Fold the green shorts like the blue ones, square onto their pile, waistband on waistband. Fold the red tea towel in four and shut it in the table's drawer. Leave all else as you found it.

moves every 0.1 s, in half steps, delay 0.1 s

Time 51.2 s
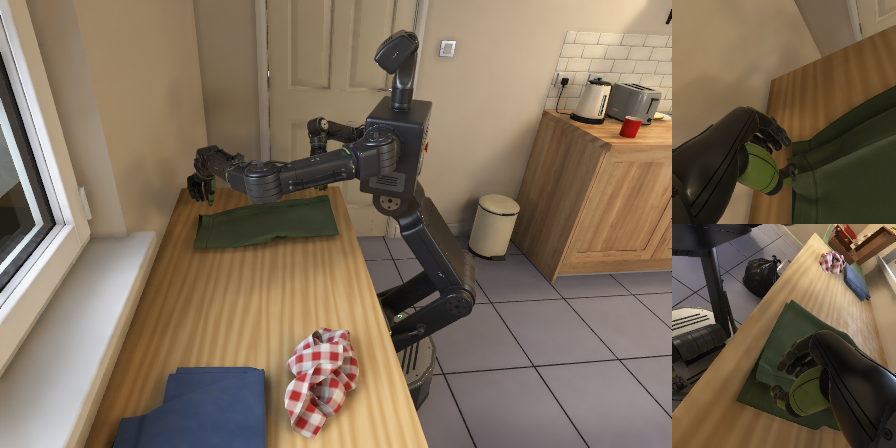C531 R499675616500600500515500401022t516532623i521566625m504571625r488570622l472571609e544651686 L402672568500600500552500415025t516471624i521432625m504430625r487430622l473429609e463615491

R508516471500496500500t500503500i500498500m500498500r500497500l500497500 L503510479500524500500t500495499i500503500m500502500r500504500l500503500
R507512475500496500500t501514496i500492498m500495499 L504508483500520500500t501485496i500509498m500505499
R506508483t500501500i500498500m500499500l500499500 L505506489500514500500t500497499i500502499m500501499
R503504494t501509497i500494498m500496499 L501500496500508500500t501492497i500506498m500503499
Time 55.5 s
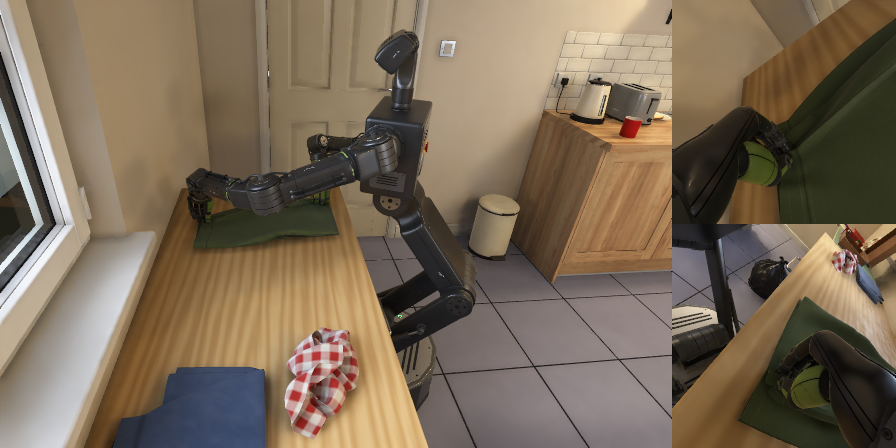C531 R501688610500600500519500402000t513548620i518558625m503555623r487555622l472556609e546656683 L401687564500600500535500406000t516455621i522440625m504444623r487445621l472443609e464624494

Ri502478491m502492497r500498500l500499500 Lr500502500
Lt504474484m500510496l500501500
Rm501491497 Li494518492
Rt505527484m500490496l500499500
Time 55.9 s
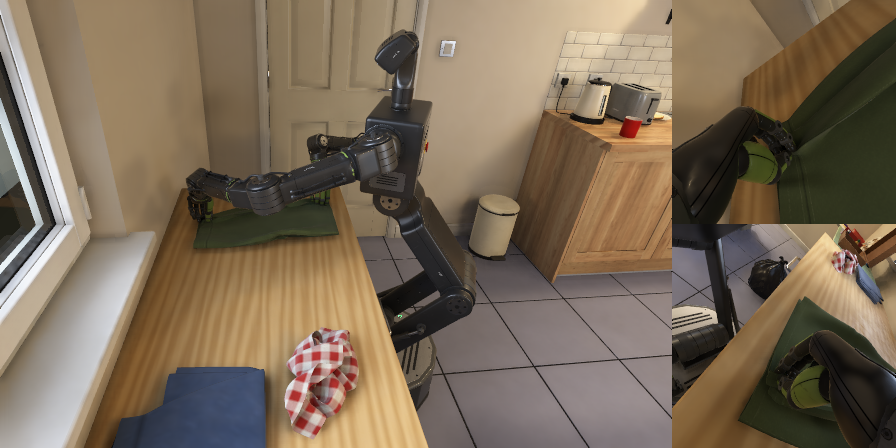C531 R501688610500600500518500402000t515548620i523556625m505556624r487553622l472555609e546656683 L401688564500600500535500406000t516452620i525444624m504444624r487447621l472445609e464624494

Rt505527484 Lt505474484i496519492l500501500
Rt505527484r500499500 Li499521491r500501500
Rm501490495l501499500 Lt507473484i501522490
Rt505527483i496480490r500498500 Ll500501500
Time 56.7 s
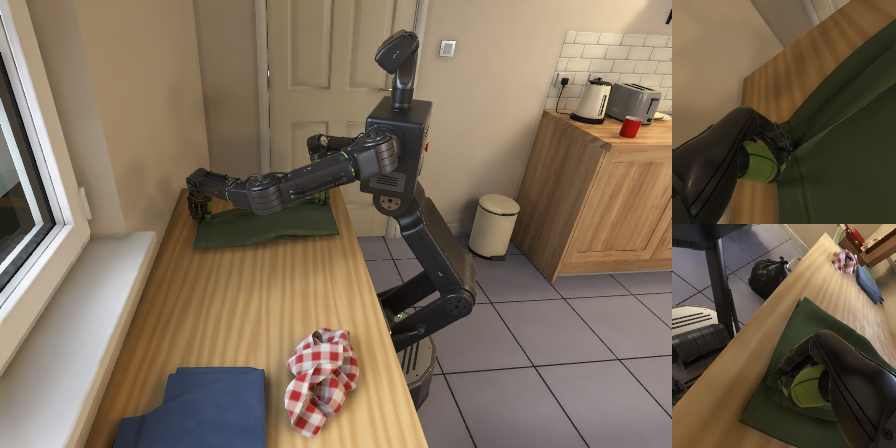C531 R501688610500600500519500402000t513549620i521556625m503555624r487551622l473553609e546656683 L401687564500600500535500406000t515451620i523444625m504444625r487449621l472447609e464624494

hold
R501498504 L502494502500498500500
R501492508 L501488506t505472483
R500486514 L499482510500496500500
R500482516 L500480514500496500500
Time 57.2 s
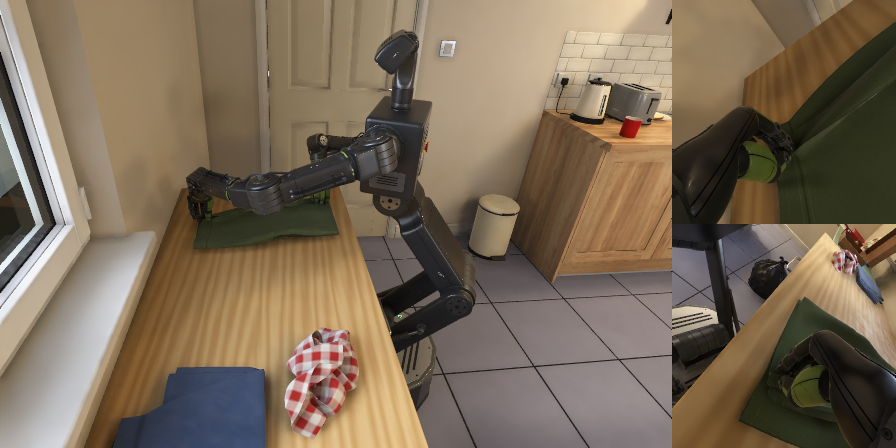C531 R501687611500600500519500402000t513549620i521556625m503555625r487551622l473553609e546655684 L401686565500600500536500407000t515451620i524444625m505444625r487449621l473448609e464623494

R501484518 L500482516500496500500
R501488518 L499486518500496500500
R499494522 L497490521500496500500
R499496524 L497496521500494500500r500501500
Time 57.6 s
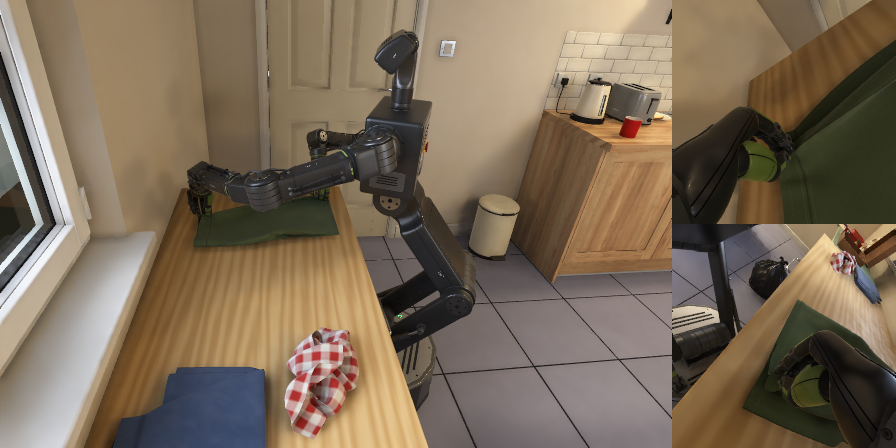C531 R500684615500600500519500402000t513549620i521556625m503555625r487551622l473553609e547653686 L400683569500600500539500408000t515450620i524444626m505444626r487449621l473448609e462622497

R499498524 L495498523
R499500524 L495498523500496502500
R499500524 L497498523500494502500
R501498522 L497498521
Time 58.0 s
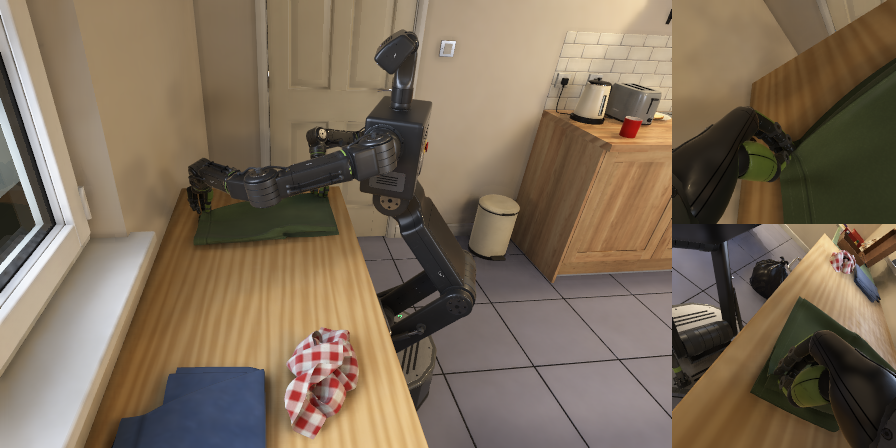C531 R499684621500600500519500402000t513549620i521556625m503555625r487551622l473553609e550651688 L399683574500600500543500410000t515450620i524444626m505444626r487450621l473448609e461622501

R501498518 L498496516500496500500
R500498514 L500496512
hold
L500498500
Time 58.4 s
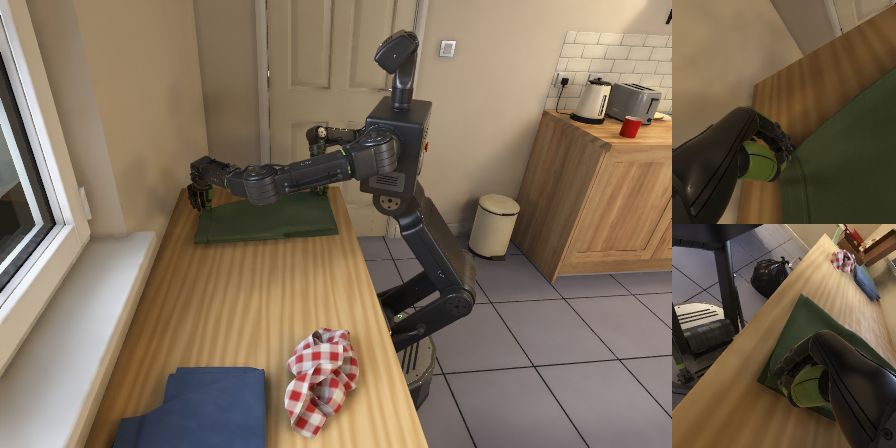C531 R499684625500600500518500402000t513549620i521556625m503555625r487551622l473553609e551650690 L398683577500600500545500411000t515450620i524444626m505444626r487450621l473448609e461622503

hold
hold
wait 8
R503502495 L502502498
R507506489 L503508495
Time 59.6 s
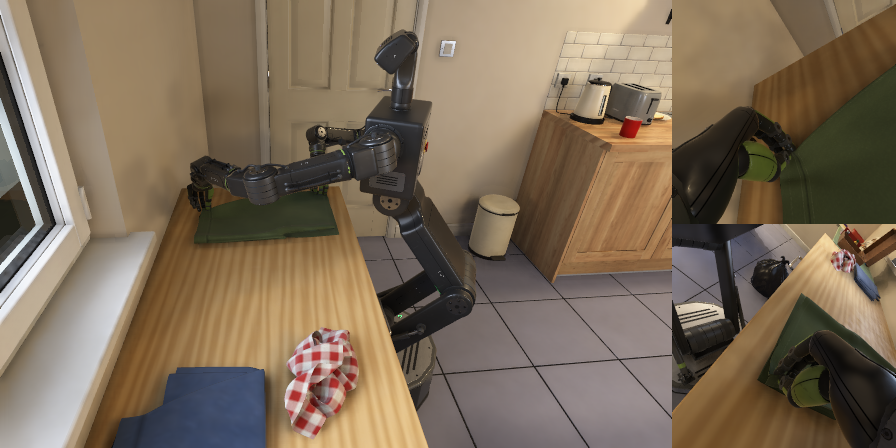C531 R499685624500600500519500402000t513549620i521556625m503555625r487551622l473553609e551650689 L398683577500600500545500411000t515450620i524444626m505444626r487450621l473448609e461622503

R506508487 L503510495
R506506487t507527484 L503510495t505473483
Rt505519490i499484493m501492496r500501499l500502500 L502506498t504481490i496517493m500509496r500498500l500499500
R502500500t503500500i499495498m501499499r500506500l500506500 Lt501500499i497505497m499502498r500493500l500495500
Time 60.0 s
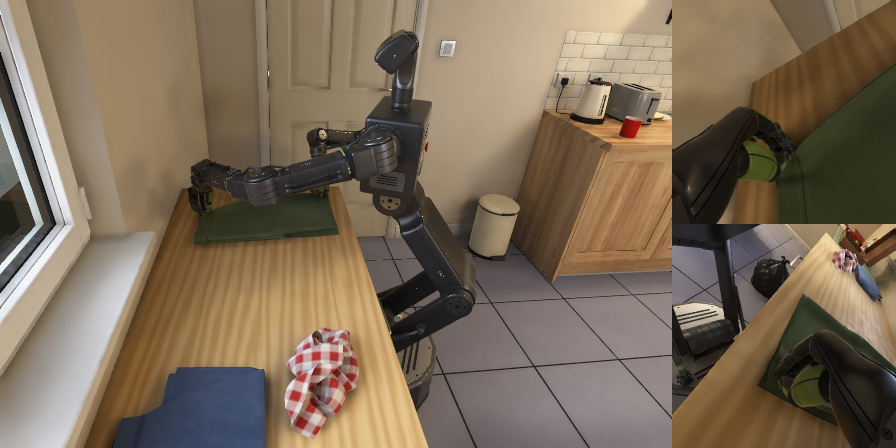C531 R500686622500600500519500402000t514549620i522557625m503556625r487551622l473553609e551651689 L398686576500600500545500411000t515451621i523444626m505444626r487450621l473447609e461623503

R500498502t501487504i499502500m501503500r500508500l500507500 L500496502t500513504i498498500m499498500r500491500l501494500
Rt501482504i498505500m501506500r500509500l499508500 Lt501518504i499496500m499495500r500491500l499492500
R500496502t502480504i499505500m501506500r500507500l500507500 L502496502t501519504i499495500m500495500r500493500l500494500
Rt501488502i500506501m500506501r500506500l500506500 L503496504t501516502m500495500r500495500l499493500
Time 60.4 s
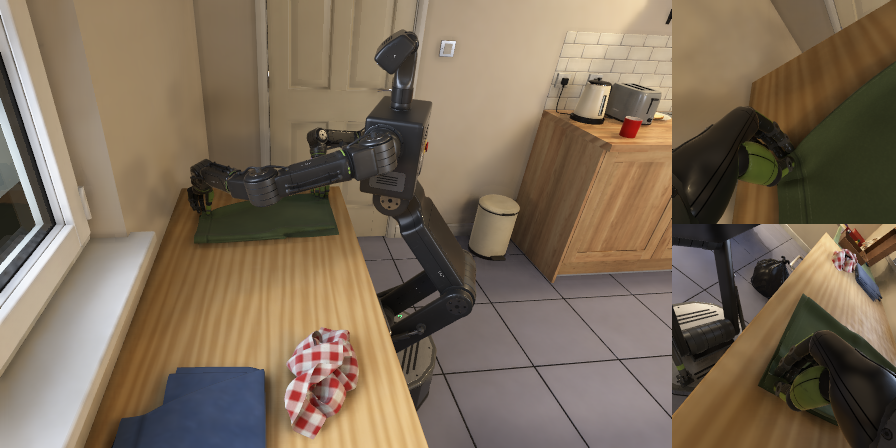C531 R500686623500600500519500402012t515533624i521561625m504561625r487561622l472562609e551651689 L398686576500600500545500411012t515466624i521440626m504439625r487440621l473439609e461623503

R502496502t500495500i500504500r500504500l501505500 Lt500507500i500496500m500496500r500496500l500494500
R502498502t500497500i500504500m500504500r500505500l500505500 Li500496500m500496500r500495500l500494500
R502498502m500503500l500504500 L502498502i500496500m500496500l500495500
R500498502t500496500i500505500m500505500r500505500l500505500 L501498504t500502500i500495500m500495500r500495500l500495500
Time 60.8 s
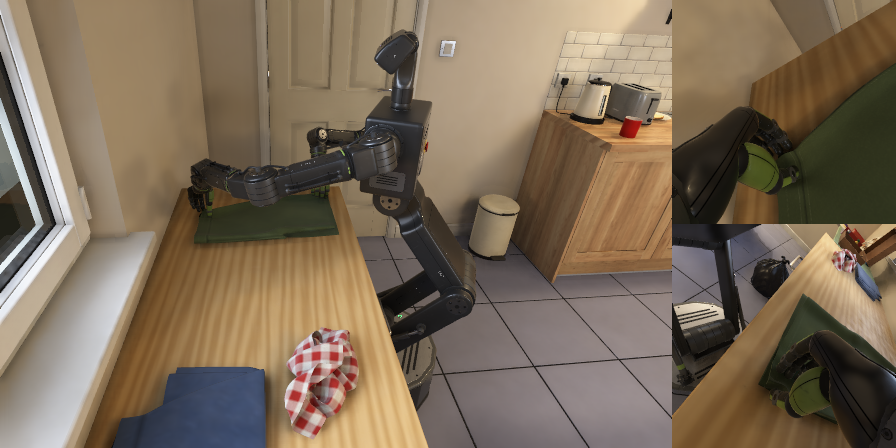C531 R500686623500600500518500402024t515527625i521566625m504566625r487567622l472568609e551651689 L398685577500600500545500411024t515473624i521434626m504434625r487434621l473432609e461623504

R500496502
R500494502t500496500i500505500m500505500r500505500l500505500 L502494502t500505500i500495500m500495500r500495500l500495500
R498486502t500497500 L506484499
R495476505t500495500i500504500m500505500r500505500l500505500 L507474495t500505500i500496500m500496500r500496500l500496500e497480490
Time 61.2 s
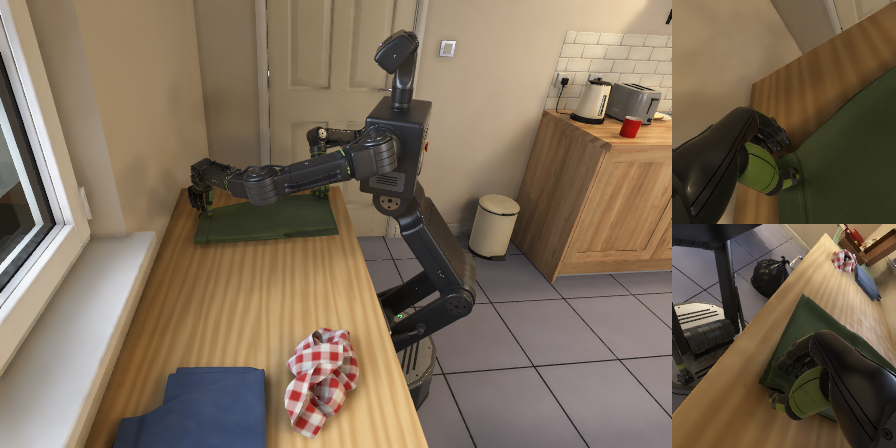C531 R499685624500600500518500402033t515523625i521571625m504571625r487572622l472574609e551650689 L398684578500600500545500411034t515477624i521429626m504429625r487429621l472426609e461622504

R491470505 L507472493i500497500m500497500r500496500l500497500
R489468506t500495500i500505500m500504500r500504500l500504500 L507470493t500505500i500495500m500495500r500495500l500495500
R475462510500506500500m500503500r500503500l500503500 L513464480500498500500
R461456511500512500500t500495500i500505500m500504500r500504500l500504500 L520458467500496500500t500504500i500496500m500496500r500496500l500496500
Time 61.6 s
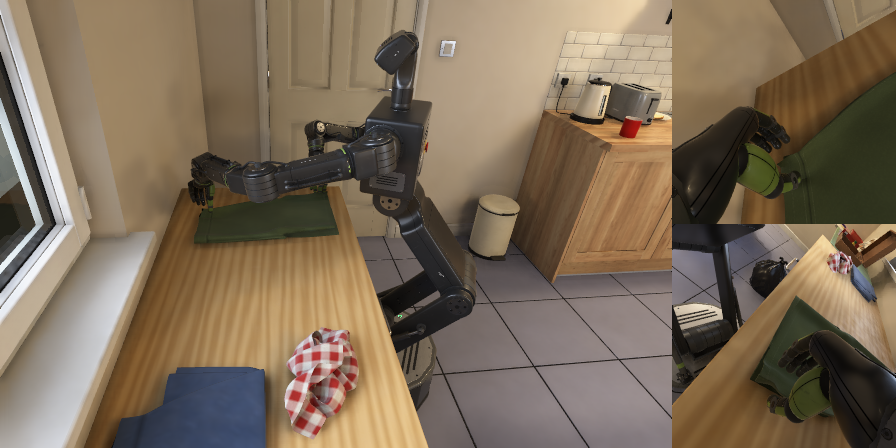C531 R496678626500600500517500401043t515518625i521576625m504576625r487576622l472578609e547648690 L400678575500600500546500411043t515482625i521424626m504424625r487424621l472421610e461618499

R455454510500512500500m500504500l500504500 L522460458500496500500t500504500i500497500m500497500r500497500l500497500
R453452511500514500500t500495500i500504500m500505500r500505500l500505500 L524458458500496500500t500505500i500496500m500496500r500495500l500495500
R455452510500514500500i500503500 L525458460500496500500i500496500m500496500
R455454512500514502500t500495500i500505500m500504500r500505500l500504500 L525458460500496498500t500505500i500495500m500496500r500495500l500496500
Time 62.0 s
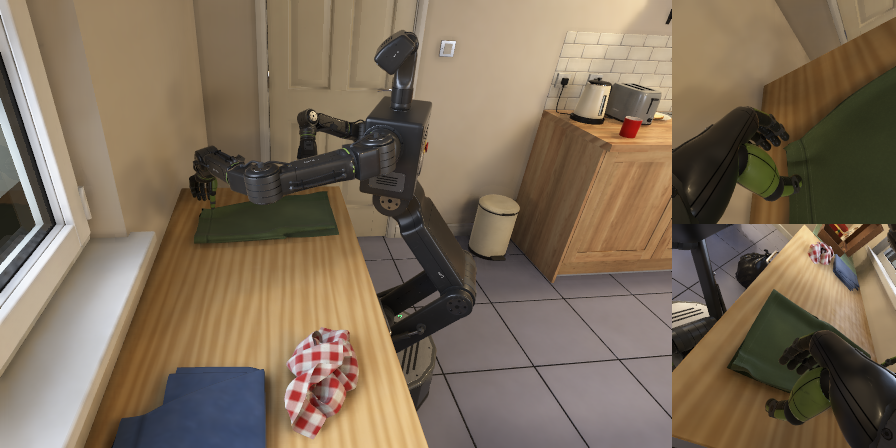C531 R485667628500600500507500400053t515513625i521581625m504581625r487581622l472584609e539645689 L405669567499600500549501413053t515487625i521420626m504419625r487419621l472416610e464613488

R455454512500514502500m500503500l500503500 L523460460500496498500m500496500l500497500
R457456512500512500500 L521462463500496500500
R475472508500508500500 L515476478
L507490493
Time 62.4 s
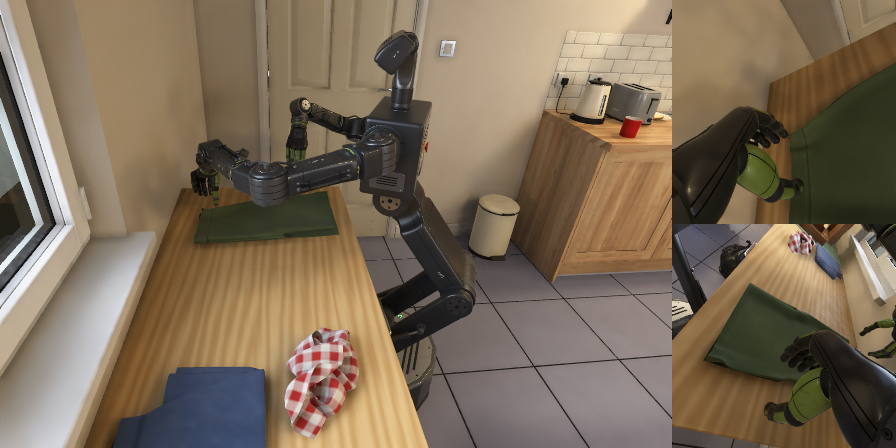C531 R477659630500600500498500400059t515510625i521584625m504584625r487584622l472587609e533641688 L409662559499600500551501414059t515490625i521416626m504416625r487416621l472413610e468610480

R500498502
hold
B500500501
B502499508
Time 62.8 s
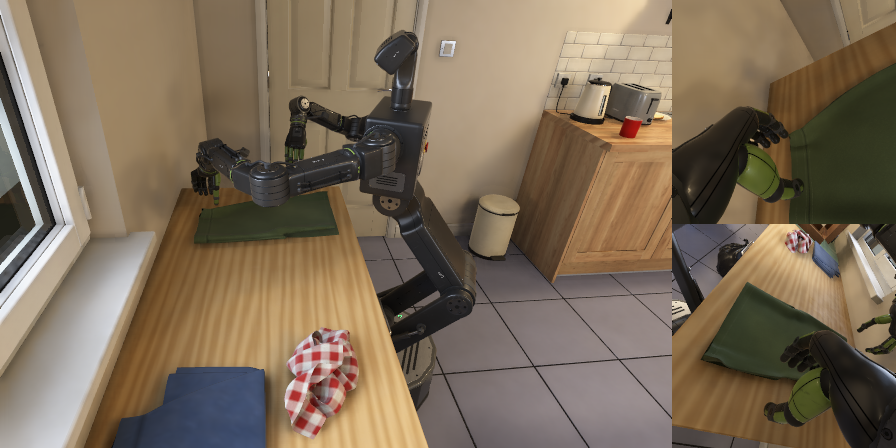C531 R476659631500600500498500400059t515510625i521584625m504584625r487584622l472587609e533641688 L409662559500600500551500414060t515490625i521416626m504416625r487416621l472413610e468610480

L502498500500498500500 B504498522
B507496538
B509495551
B511494561
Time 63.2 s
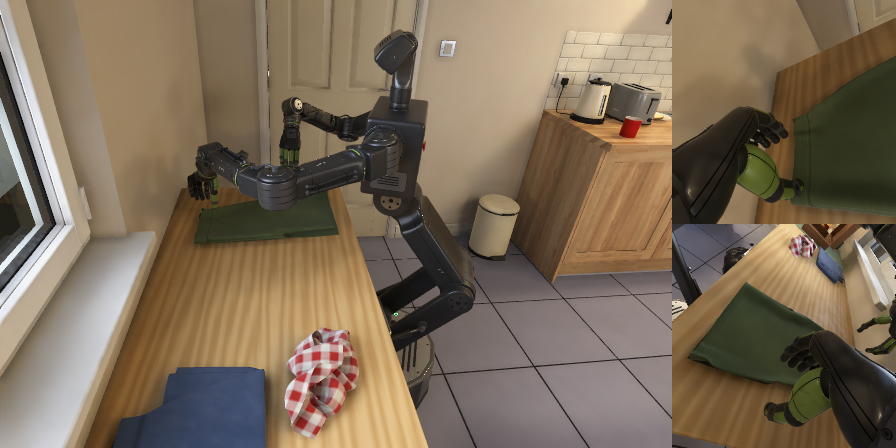C531 R468659623500600500508500400059t515510625i521584625m504584625r487584622l472587609e518641687 L409662545500600500560500420060t515490625i521416626m504416625r487416621l472413610e476610473

B512494567
B513494570
B512494568
B511494561
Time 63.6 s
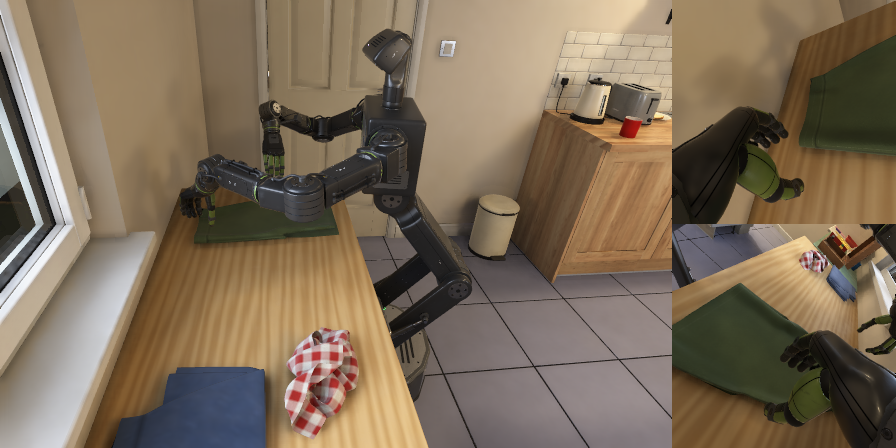C531 R455659607500600500529500404059t515510625i521584625m504584625r487584622l472587609e490641679 L413662518500600500576500435060t515490625i521416626m504416625r487416621l472413610e494610461

B509495552
B507497541
B505498526
B502499510
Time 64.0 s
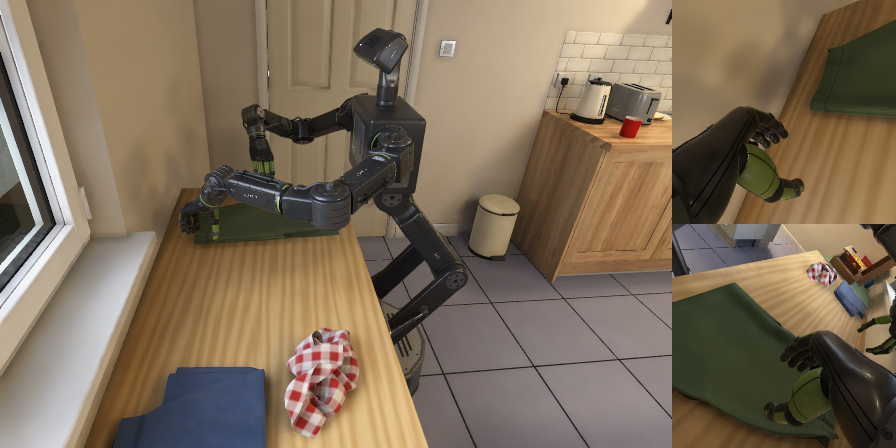C531 R448659595500600500541500409059t515510625i521584625m504584625r487584622l472587609e474641672 L418662502500600500583500445060t515490625i521416626m504416625r487416621l472413610e506610456

hold
hold
hold
hold
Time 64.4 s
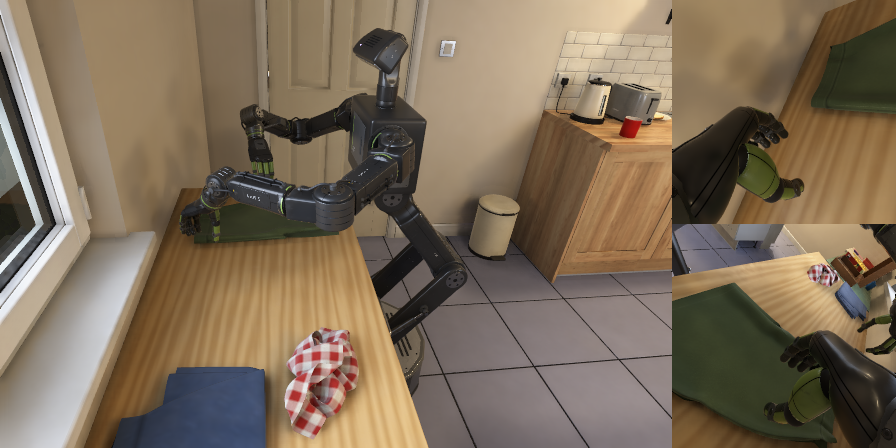C531 R449659595500600500541500409059t515510625i521584625m504584625r487584622l472587609e474641672 L419662502500600500583500445060t515490625i521416626m504416625r487416621l472413610e506610456

hold
E494496
E479486
E465477
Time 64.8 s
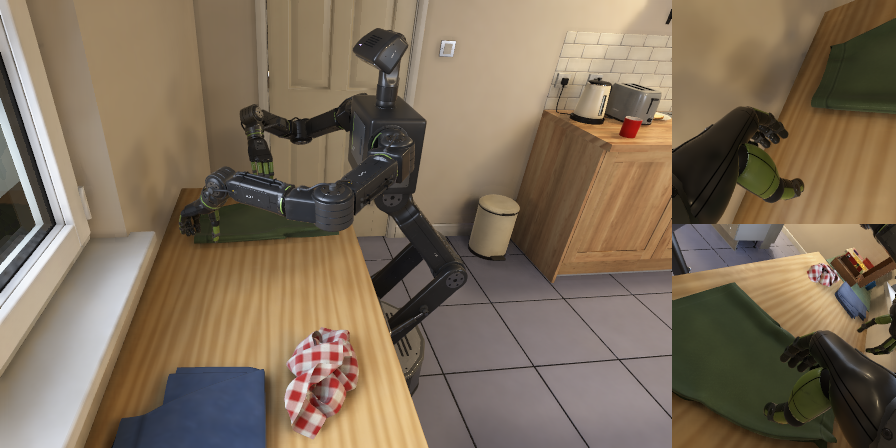C531 R448659595500600500541500409059t515510625i521584625m504584625r487584622l472587609e474641672 L418662502500600500583500445060t515490625i521416626m504416625r487416621l472413610e506610456

E465477
hold
hold
hold
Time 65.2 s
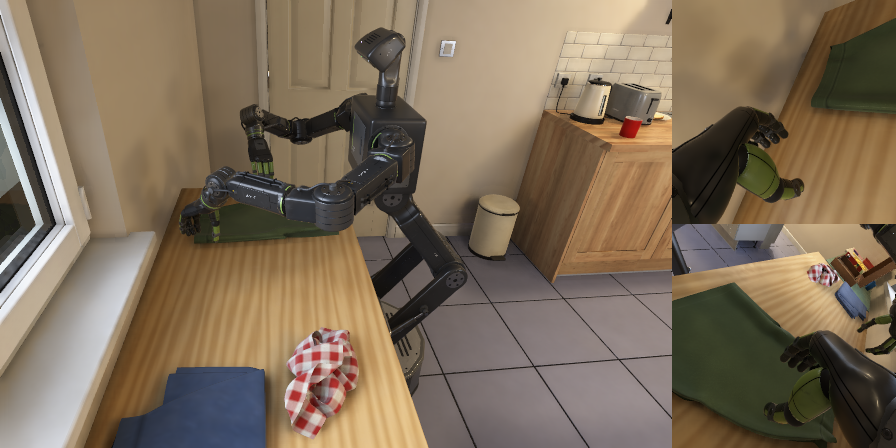C531 R448659595500600500541500409059t515510625i521584625m504584625r487584622l472587609e474641672 L418662502500600500583500445060t515490625i521416626m504416625r487416621l472413610e506610456

hold
hold
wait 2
R483500495500506500500t500501500i500499500m500499500r500499500l500499500 L495500515500506500500t500499500i500501500m500501500r500501500l500501500
R461500488500510500500i501500500r500498500l500497500 L489502531500514500500i500499500r500502500l500503500
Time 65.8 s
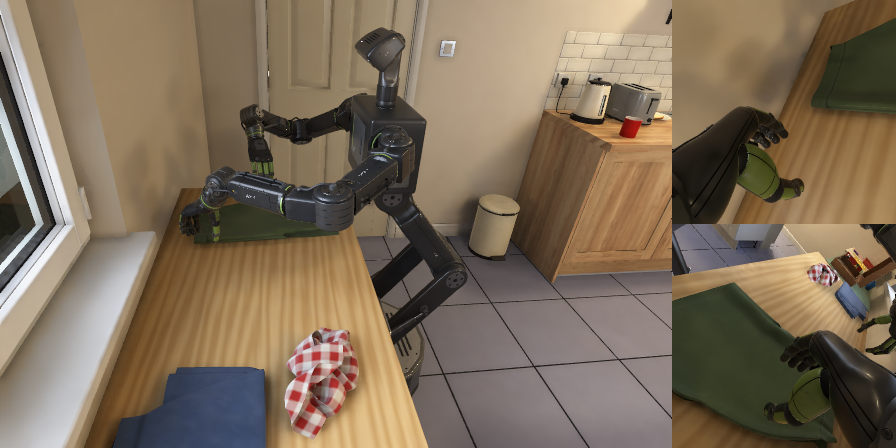C531 R447659595500600500539500408059t515510625i521584625m504584625r487584622l472587609e474641671 L418662503500600500582500443059t515490625i521416626m504416625r487416621l472413610e505610457

R438502482500516500500t501508500i500496500m500498500 L483506546500522500500t501491500i500503500m500502500
R423504475500520500500t500504500i500496500m500496500r500497500l500497500 L478510559500528500500t500496500i500504500m500504500r500503500l500503500
R417504475500522500500t501512499i500493500 L476510563500530500500t501488499i500507500
R419504475500522502500t500501500i500497500m500496500r500496500l500497500 L478508561500528500500t500499500i500504500m500505500r500504500l500503500
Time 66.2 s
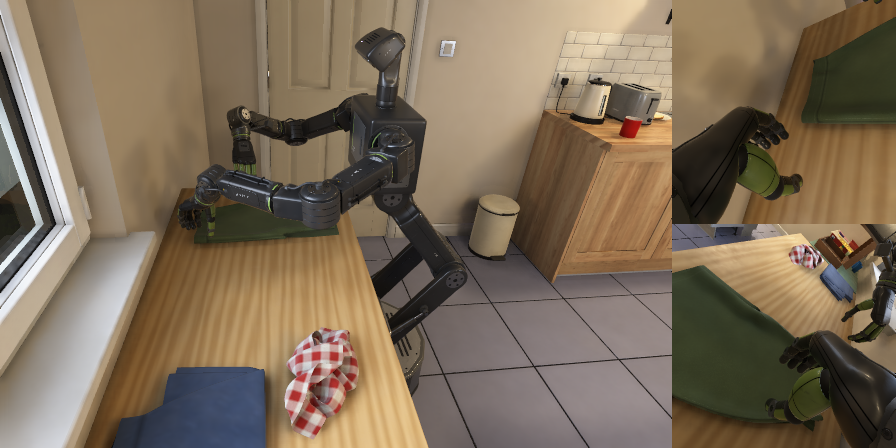C531 R431661590501600500526500404049t515516624i521580625m504580625r487581622l472583610e468640663 L413664515500600500570500428049t515484624i521420626m504419625r487419621l472417610e496613464

R419504473500522502500t500509499i500495500 L478508561500528502500t500491498i500505499m500503499
R419504473500522502500t499498500i500498500m500497500r500496500l500497500 L478510561500528502500t499502500i500502500m500504500r500504500l500503500
R421514473500522502500t500504500i500497500m500499500 L479514557500528500500t500497500i500503500m500501500
R429528474500522502500t500498500i500499500r500497500l500497500 L482522550500526500500t500503501i500499500m500499500r500503500l500503500e461512556
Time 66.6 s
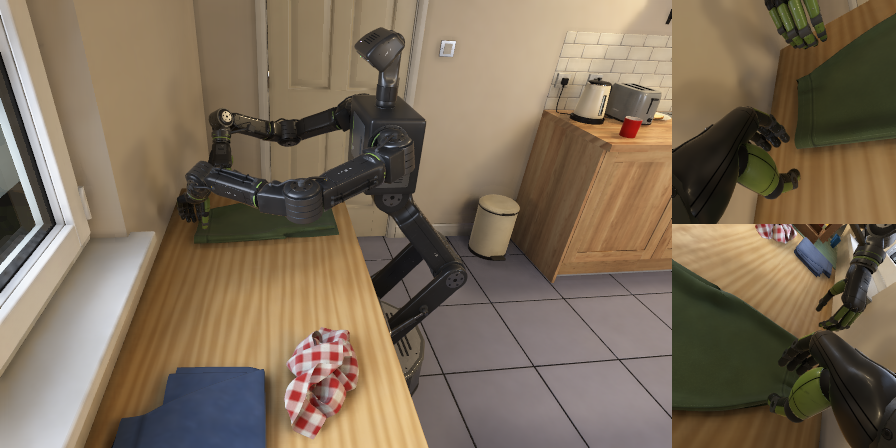C531 R412663584501600500510500400041t515520624i521576625m504577625r487577622l472579610e462636652 L408667528500600500553500415041t515480624i521424625m504423625r487423621l472421610e486617476

R437544476500520502500m500498500 L485530540500524500500t500497500i500502500m500501500e467514553
R443552477500518502500t500499500m500499500r500498500 L487532532500522502500t500501500i500501500m500501500e471518552
R456546481501514504500t500499500m500497500 L490528523500518502500t500496500i500503500m500502500
R470532487501510504500 L495520515500514500500t500502500i500501500m500502500
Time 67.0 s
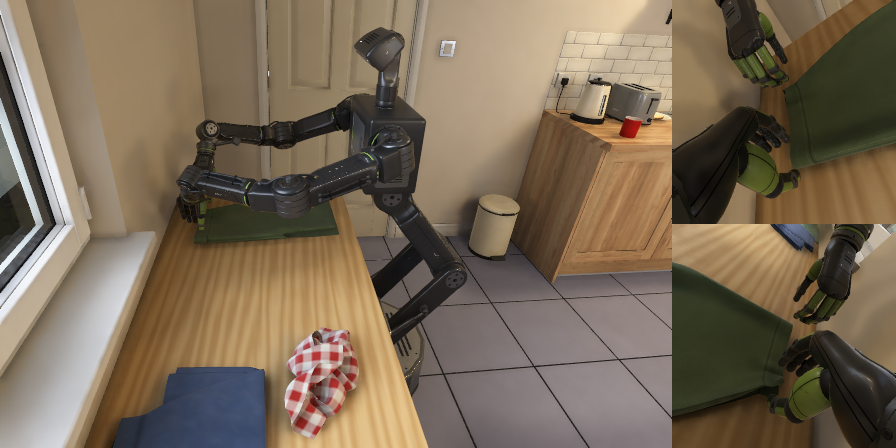C531 R400673579501600500497500400041t515520624i521575625m504576625r487575622l472577610e460636642 L404674535500600500538500407039t515479624i521426625m504424625r487424621l472423610e480620486

R487516494500506502500 L501508508i500499500
R498504498 Li500499500
L502496500
hold
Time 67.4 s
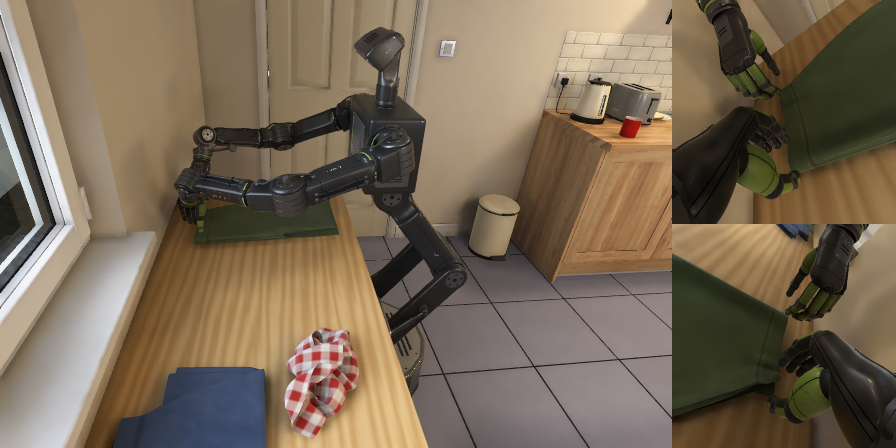C531 R398676578500600500494500400040t515519624i521575625m504574625r487575622l472577610e459636640 L404676536500600500535500406040t515480624i521426625m504425625r487424621l472423610e479621488

hold
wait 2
R502496498
hold
hold
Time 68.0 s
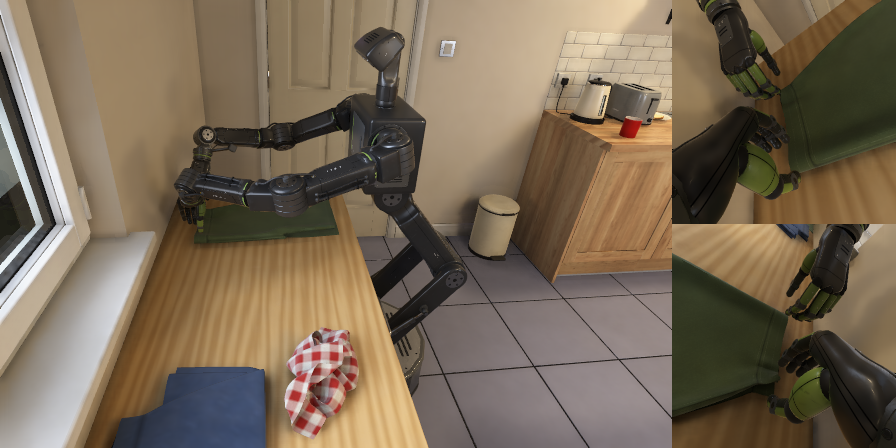C531 R397676577500600500494500400040t515519624i521575625m504574625r487575622l472577610e459636640 L404676536500600500535500406040t515481624i521426625m504425625r487424621l472423610e479621488

hold
R506512501494496501500t500499500i500501500m500502500r500502500l500501500 L506512501506504503500
R508528501488492500500t500497500i500502500m500503500r500503500l500502500 L508526499512508504500
R508534503488492500500m500503500 L508534499514508504500
R508530499488492500500 L508530501512508504500
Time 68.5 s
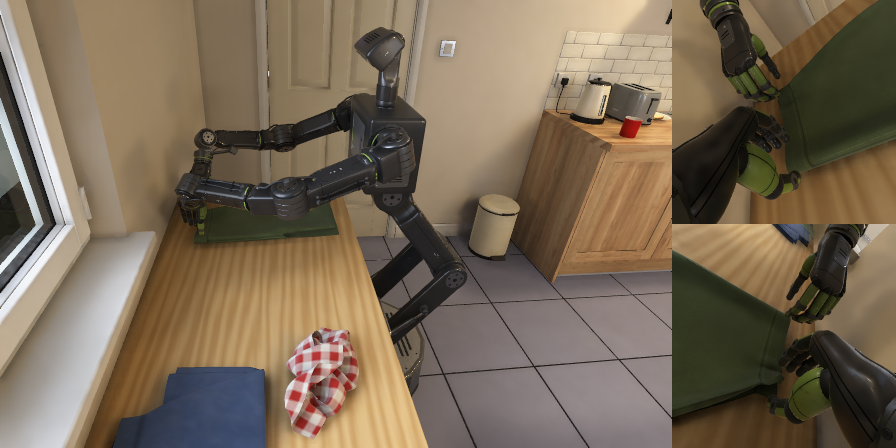C531 R398680577500600494498494400043t515518624i521576625m504576625r487577622l472579610e461639640 L404680536498600506531506405040t515481624i521426625m504425625r487424621l472423610e481625488

R506524501492494501500i500501500 L506526501508506503500
R504520501 L504520501
R502516500 L504516501
R504516499 L504516501
